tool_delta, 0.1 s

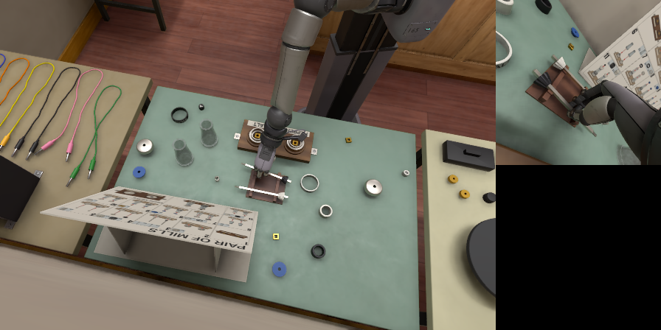R 65 863 364, -5 100 2, -37 0 -93, 1, tips 13 32 105, 20 45 106, 4 46 105, -8 31 50. Base. Camera 897, 1 91 41, 100 -2 0

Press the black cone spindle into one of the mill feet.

R498498464499489499499t502518493i498492497m500493496r500500500 B500500500
